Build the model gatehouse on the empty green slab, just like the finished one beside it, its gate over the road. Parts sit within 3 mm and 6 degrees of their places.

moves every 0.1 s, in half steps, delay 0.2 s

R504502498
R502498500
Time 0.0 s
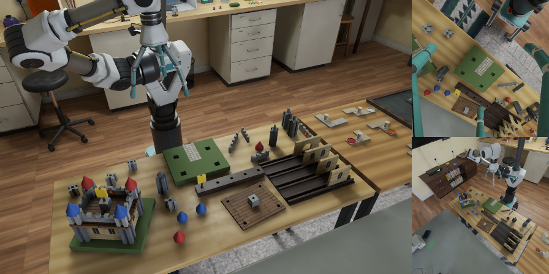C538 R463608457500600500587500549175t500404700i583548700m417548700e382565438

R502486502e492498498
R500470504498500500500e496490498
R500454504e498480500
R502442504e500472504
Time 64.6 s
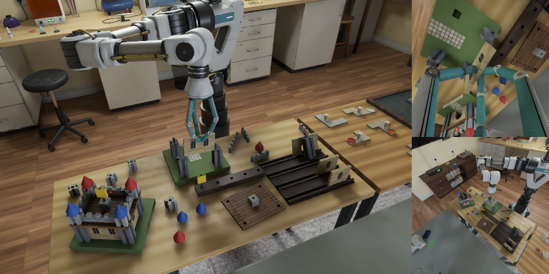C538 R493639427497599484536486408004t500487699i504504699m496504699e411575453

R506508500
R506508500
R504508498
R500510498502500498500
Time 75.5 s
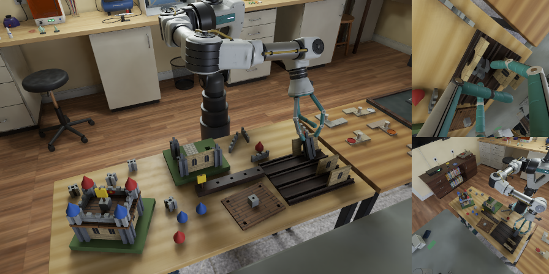C538 R587657449516588456530453417062t500553654i525514699m475514699e501575436

R504514492
R504516492
R506516494
R504514496
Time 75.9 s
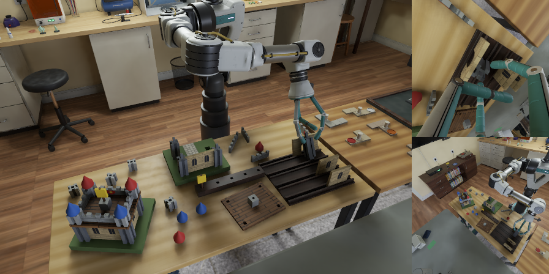C538 R587659447516588456531453417062t500553654i525514699m475514699e501576436

R504512498
R502510498
R502510498
R504510498
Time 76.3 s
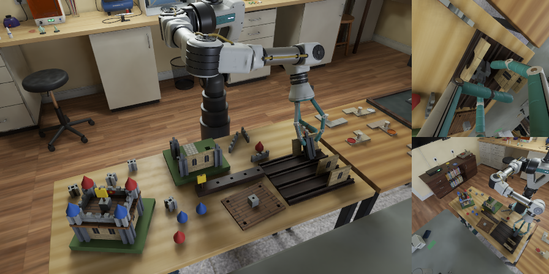C538 R588661447516588456531453417062t500553654i525514699m475514699e501577436

hold
R504506500
hold
R502504500
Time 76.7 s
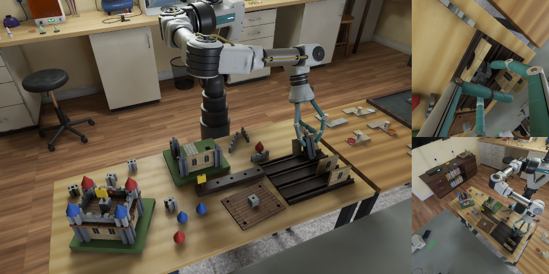C538 R588662447516588456531453417062t500553654i525514699m475514699e501578436

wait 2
Ri495497502m505497502
hold
Ri495497501m505497501
Ri492496500m508496500
Ri492495499m508496499
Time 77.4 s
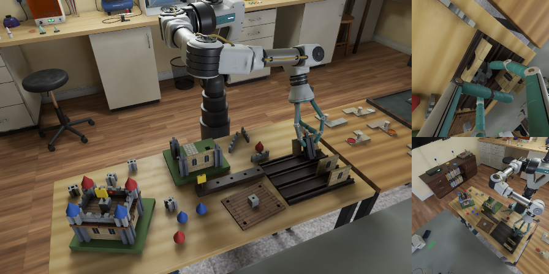C538 R588662447516588456531453417057t500553654i522513701m478512701e501578436

Ri492496499m508496499
Ri491496498m509496498
hold
hold
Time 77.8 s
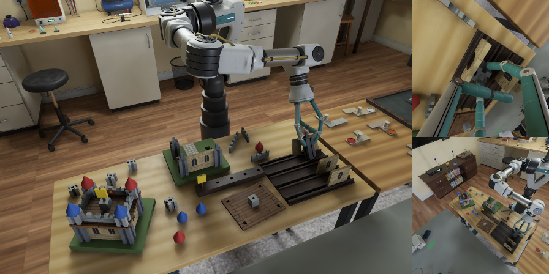C538 R588661447516588456530453417051t500553654i518509702m481509702e501578436

R502500498
R504496498
R504490496
R504482494
R504476492
R504470492
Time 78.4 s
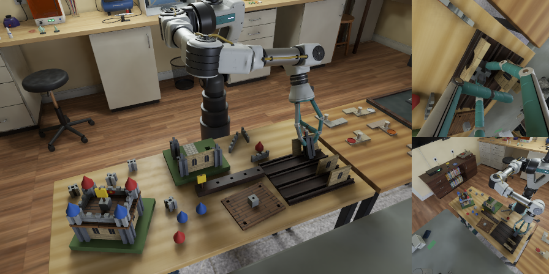C538 R588661447516588456531453417050t500553654i518508702m481508702e501577436

R502462494
R498454496504500502500
R482448501506498502500
R464444500508500504500
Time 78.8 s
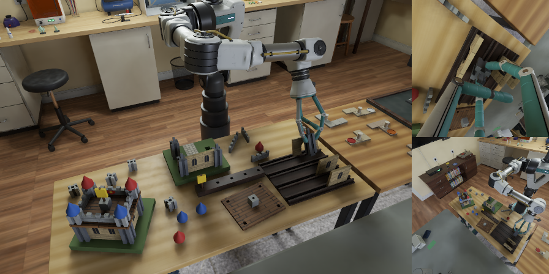C538 R588655445516588456530453417050t500553654i518508702m481508702e500574436

R436448503512500505500
R414458505514500507500
R394476506518500507500
R383488508520500507500
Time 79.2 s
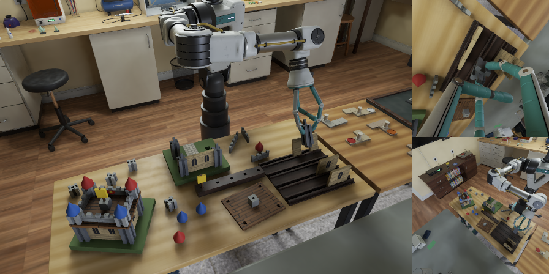C538 R582646446515591460532458415050t500553654i518508702m481508702e493570434

R377498507522500509500
R375500509524500509500e366502501
R375500509523500511500e367500509
R375500509523500511500
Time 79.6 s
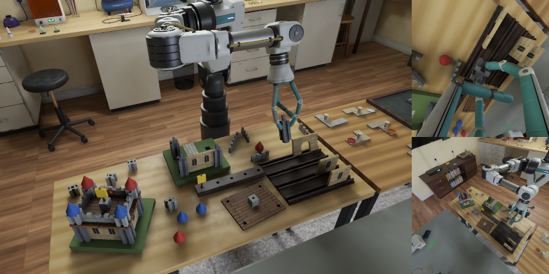C538 R562642448512595470533468411050t500553654i518508702m481508702e474569432

R375502507523500511500
R375502507524500509500
R377502507524500509500
R377502507522500509500
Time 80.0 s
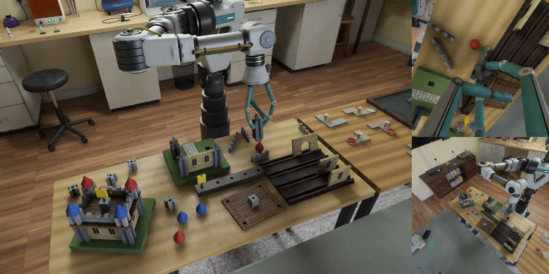C538 R539642451506598483535482408050t500553654i518508702m481508702e452571434

R383504508520500509500
R390508506518500509500
R403518507516500507500
R418528506514500507500
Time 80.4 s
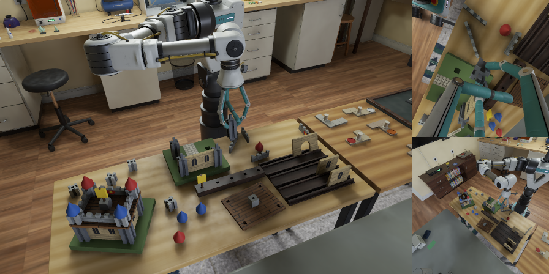C538 R517643453502600496535496407050t500553654i518508702m481508702e430575441

R440540505510500505500
R462548502508500504500
R480548501506500504500
R494542500e477504517
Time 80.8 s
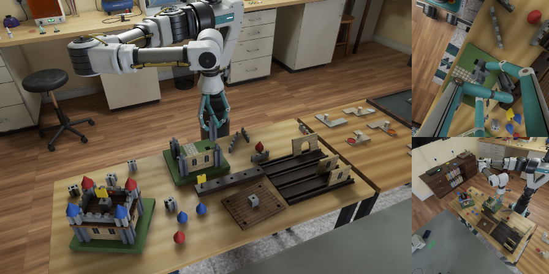C538 R501646455499600504536504407050t500553654i518508702m481508702e416579449

R500526500
R502514500
hold
hold
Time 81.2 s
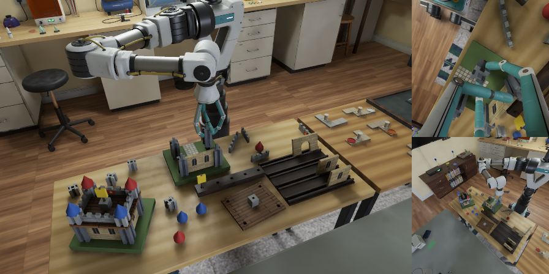C538 R498653455497600507535507407050t500553654i518508702m481508702e414580451

hold
R502502496502502500500
R504504492506502500500
R505508488510504503500
R505510488510504503500
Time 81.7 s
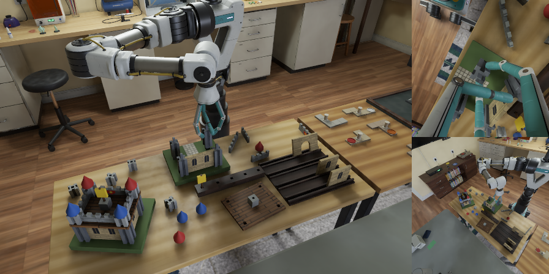C538 R498654455497600507535508407050t500553654i518508702m481508702e414580451

R504510492508502502500
hold
R502506498
R502506498
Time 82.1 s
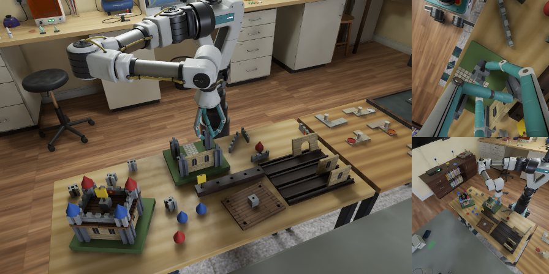C538 R498655454496599512533513407050t500553654i518508702m481508702e415581450

R502508498
hold
R504508500
R504508500
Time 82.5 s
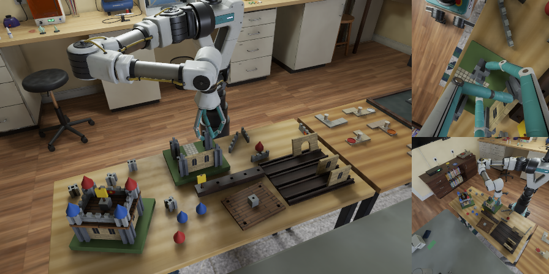C538 R498656454496599513533514407050t500553654i518508702m481508702e415581450

R502512500
R502512498
R502510498
R502508498
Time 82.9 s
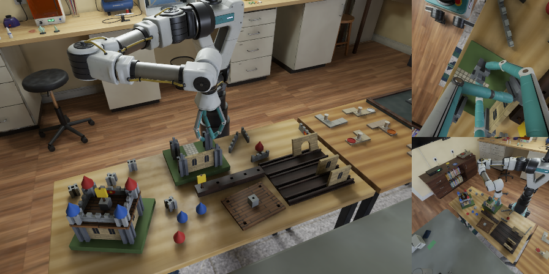C538 R499657454496599513533513407050t500553654i518508702m481508702e415581450

hold
hold
Rt500497504i499500500m501500500
Rt500492510i507504500m493504500
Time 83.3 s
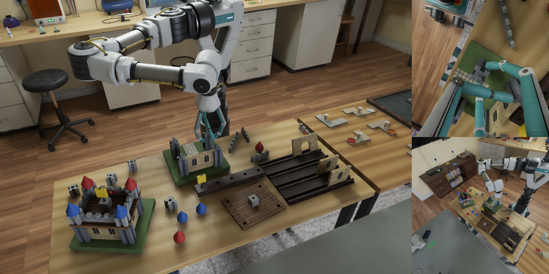C538 R498658454496599513533513407049t500553654i518507702m482508701e415582450

Rt500492510i506504500
Rt500493508i505504499
R504504500t500496504i503504499m497503499
Ri501503499m499502499
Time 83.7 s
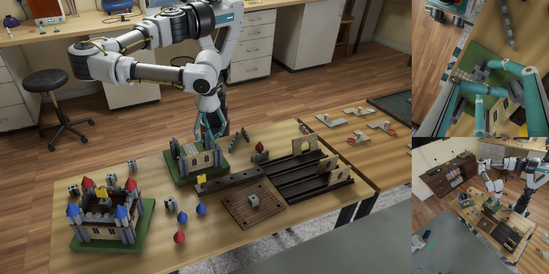C538 R498658454496599513533513407053t500546664i524511702m476511702e415582450

Rt500499501i500502499m500502498
hold
R502502498
Rm500501500
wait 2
R504494498
R504482496
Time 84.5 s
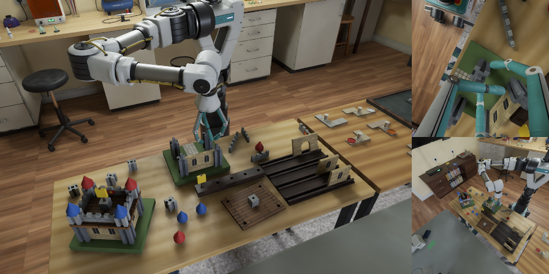C538 R498658454496599513533513407054t500542667i525514700m475514700e415582450

R504466494
R504452494
R504436492
R504430492
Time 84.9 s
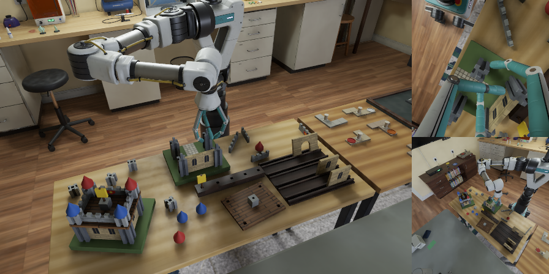C538 R499655454496599513533513407054t500542667i525514700m475514700e415581450

R504448492
R504474496
hold
R504500498
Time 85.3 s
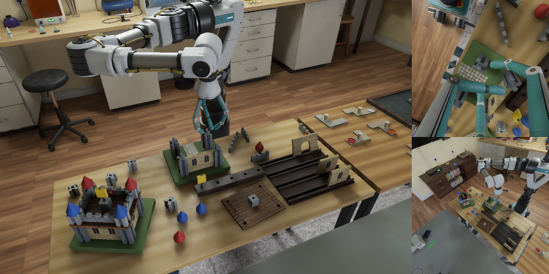C538 R499644452497599513533513407054t500542667i525514700m475514700e415578449

hold
hold
R514486499498500500500t500444529i494497500m507496500
R526472499496500500500t500443531i496498500m505497500
R546470500494500498500e519480489
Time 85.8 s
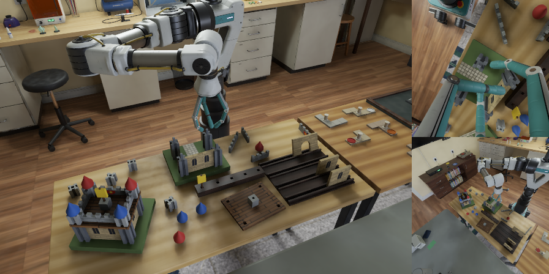C538 R499643452496599513533513407054t500542667i525514700m475514700e416578449

R558480501494500498500t500478507e527478483
R566492502494500498500t500489502
R570498502492500498500
R570502502492500498500
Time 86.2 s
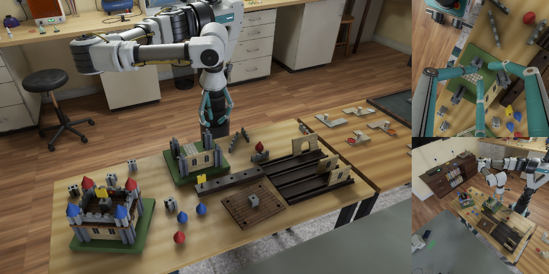C538 R505639452497599510533510406029t500484699i521512700m480511700e421575446

R570502502490500495500
R570502502490500495500
R570502504490500495500
R570502504490500497500
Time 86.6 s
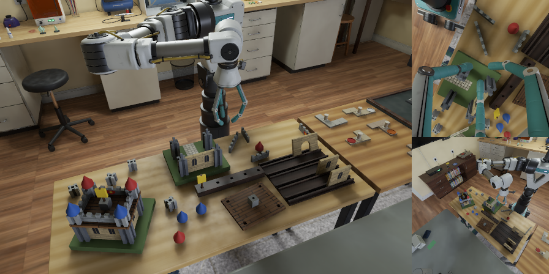C538 R517638452499600505534506406034t500477699i521512700m480511700e432573440

R570502504490500497500e547480484
R570502502490500495500
R570502502490500495500
R570502502490500495500
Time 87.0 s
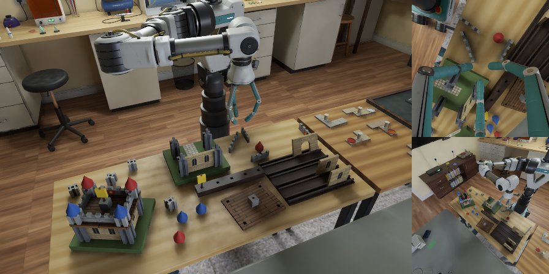C538 R528638453501600500534499406034t500477699i521512700m480511700e443572436

R570502502490500495500
R570502502490500495500
R570504504488500495500
R570504502488500495500
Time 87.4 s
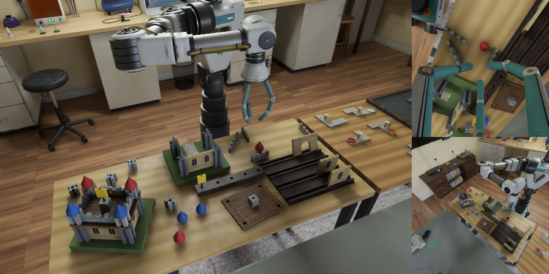C538 R540638453503600494534493406034t500477699i521512700m480511700e454569434

R570504502488500495500
R570502502490500495500
R570502504490498495500e558480503
R570502504490500495500
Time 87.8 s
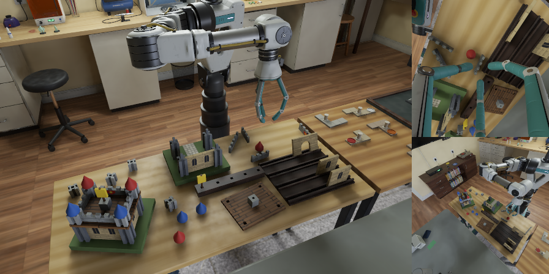C538 R552638453505599487533486407034t500477699i521512700m480511700e466568432

R570504504490500495500
R570506502490500495500
R570510502490500497500
R568514502490500497500
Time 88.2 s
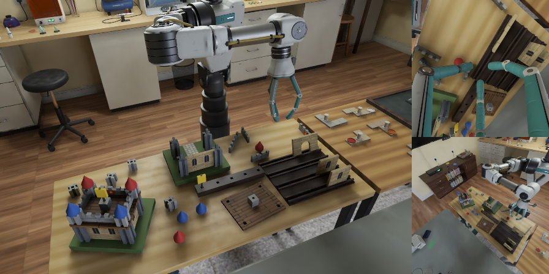C538 R564638453508598481533480408034t500477699i521512700m480511700e477566433

R568520502490500497500
R564528501492500496500
R560536501492498496500
R550546501492498496500
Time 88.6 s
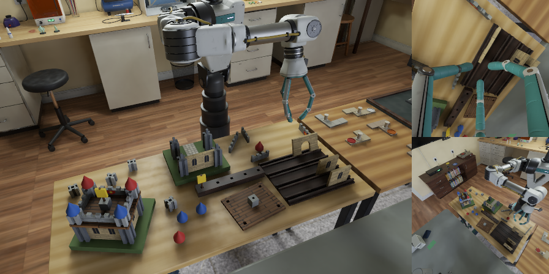C538 R575640453509597476533474409034t500477699i521512700m480511700e489566434

R540554502492500498500
R526558499494500498500
R516556499
R508538496498500498500
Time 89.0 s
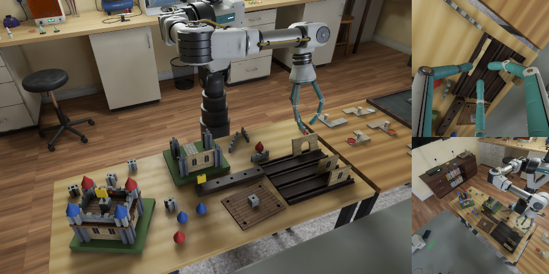C538 R584646453511595471532469410034t500477699i521512700m480511700e497569436

hold
hold
hold
R504516496500498502500t500503500i497498500m503499500
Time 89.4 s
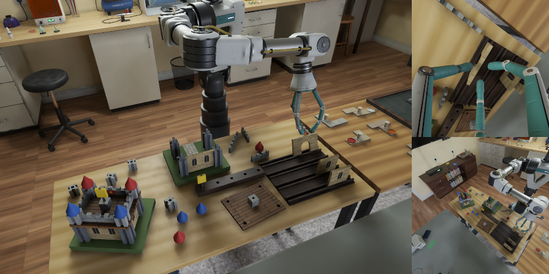C538 R586653453512595470532468411034t500477699i521512700m480511700e499572436

R506526492t500503499i495497498m505497499
R509534490t500510497i487493496m512493496
R509534488t500502499i497499499m502499499
R507532490t500506499i492496498m508496498
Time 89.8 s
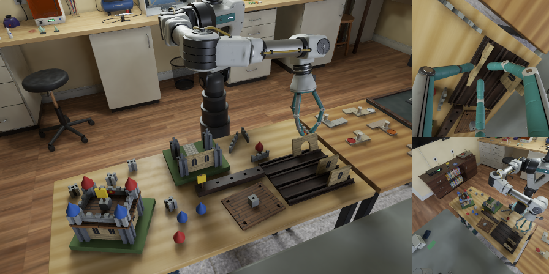C538 R586655453512595470533468411029t500479699i518510700m482510699e500573436

R504526492t500496502i506504502m494503502
R504518496i505503502
Rm493503502
hold
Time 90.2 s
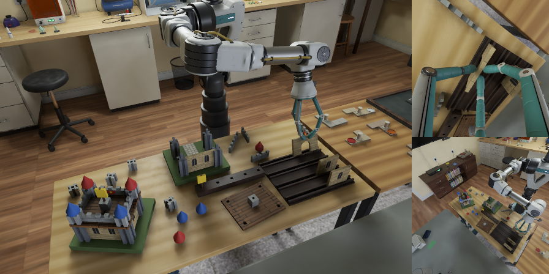C538 R587660451512595470533468411015t500485698i511507697m489507697e500576436

hold
Rt500502500i498498500m502499500
Rt500504500i496497500m504498500
Rt500504500i496497500
Rt500504500i496497500m504498500
Rt500504500i495497500m504498500
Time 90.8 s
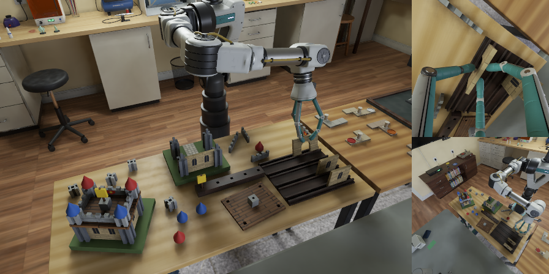C538 R587661451512595470533468411023t500482699i515509700m484509699e500576436

Rt500504500i495497500m504498500
Rt500504500i495497499m499500500
Rt500504500i494496499
Rt500499500
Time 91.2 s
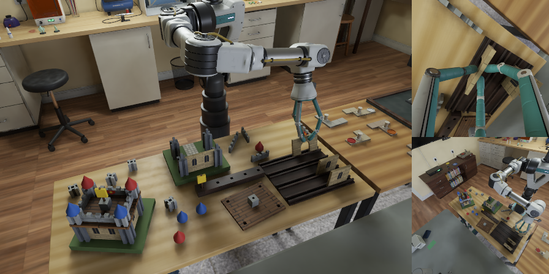C538 R587661451512595470533468411014t500488699i511507700m488507700e500576436

Rt500499500
Ri495495499
Ri495495499
Rt500502499i499497499m501499499
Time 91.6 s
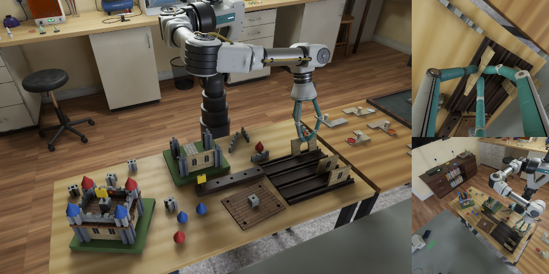C538 R587661451512595470533468411013t500487700i507506700m486508700e500576436

Rt500506498i495495497m506496498
Rt500511496i490492494m511494496
Rt500512495i487490493m513493495
R504500500t500512496i488490494m509494496
R502488502i490490495m506494497
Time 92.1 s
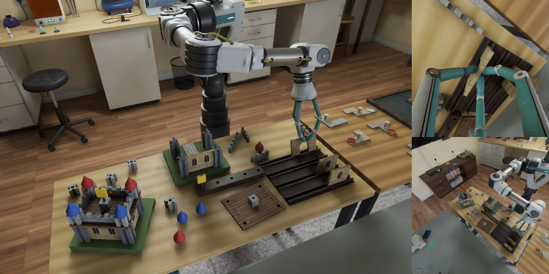C538 R587661451512595470533468411007t500488699i505505699m491506698e500576436

R500472506t500510497i490489495
R498454508i491489495m505493498
R496438506502500502500
R486424501504500502500
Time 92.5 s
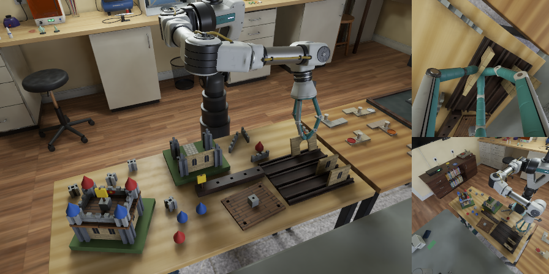C538 R587659451512595470533468411005t500489699i503505698m493505697e500575436

R474412497506500504500i492489495e462440498
R450408495508500504500t500511496i493488495
R426412494508500506500
R404428493510502507500
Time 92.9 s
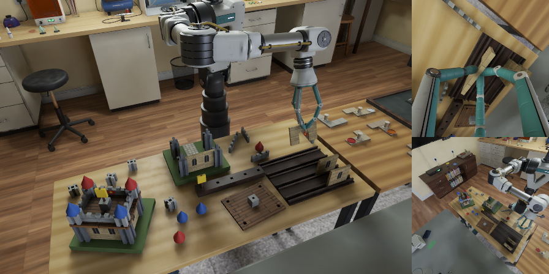C538 R584646452511595471533469411005t500488699i503505698m492504698e497569435

R388444492510502509500
R380462492512502509500i493488496m505494497
R376474491512500509500
R374486491512500509500
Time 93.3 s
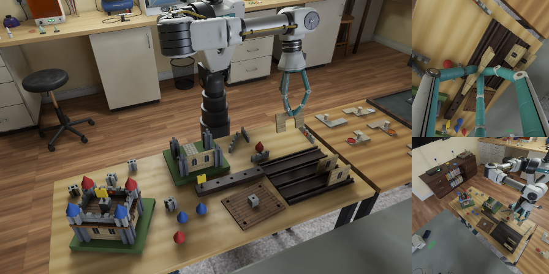C538 R568633452508597476534475409004t500488699i503504698m493504698e482562434

R372494491512500509500
R372498493512502509500t500512496i494487496m504495498e365508519
R370502491511502511500e362510527
R372502491511502511500e366510535
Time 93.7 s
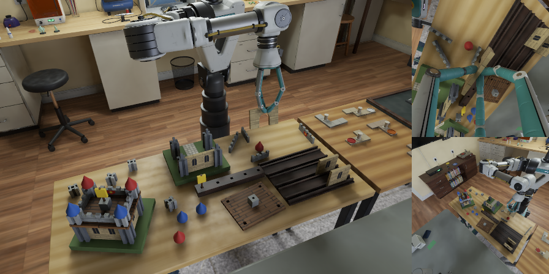C538 R546629451504598482535482408004t500488699i503504699m493504697e461563434

R372502491512500509500
R372502491510500509500
R372502493510500509500m503494498
R376502493510502509500
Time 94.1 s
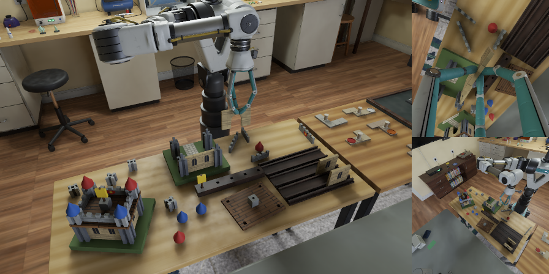C538 R523629450499599489535490407004t500488699i503504699m493504697e439566439

R384502494510502507500
R396502494508500506500
R408506493506500506500
R432520494
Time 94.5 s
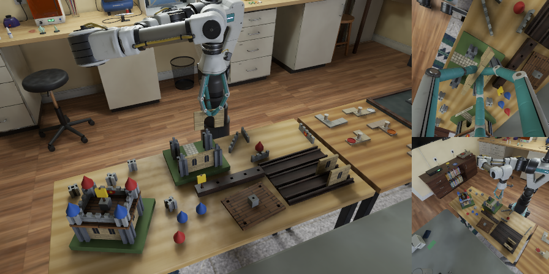C538 R500629449496600494534496406004t500488699i503503699m492503697e418571448

R456534496
R478542497502500502500
R492540498
R500526498m502494499
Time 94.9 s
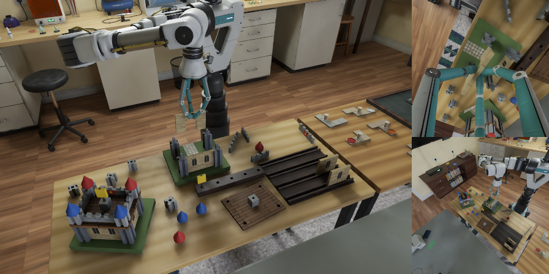C538 R486631448494600497535499406004t500488699i503503699m492503697e407575457

hold
hold
hold
R504504498
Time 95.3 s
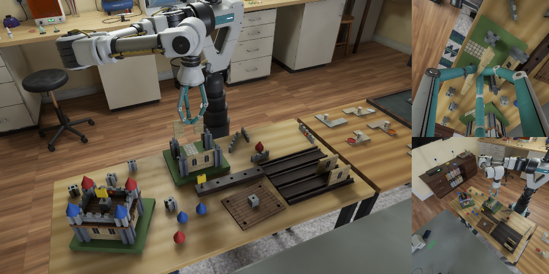C538 R485636448493600497535500406005t500488699i503503699m492503698e405577458

R508506498500496504500
R512508499502490506500
R516510499502486508500e506490494
R514510501502488508500
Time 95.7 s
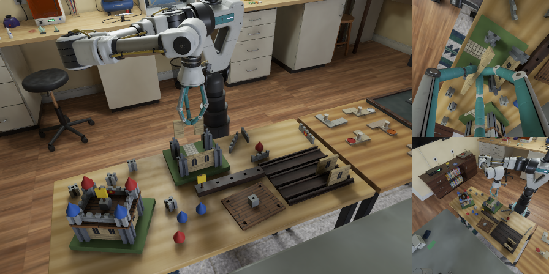C538 R485637448492600497536500407005t500487699i503503699m492503698e406577458

R510508501
R506508500t500513496i495488496m502493498
R502508498
R502508498
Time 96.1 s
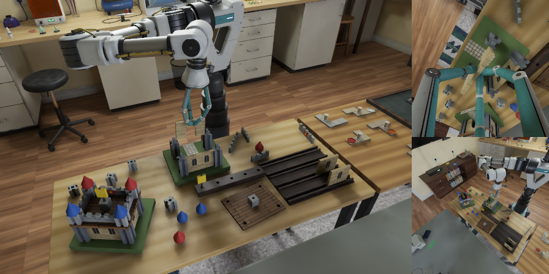C538 R487638448488599497541502409005t500487699i503503699m492503698e409575454

R504508500
R506508500
R508508500
R506508500
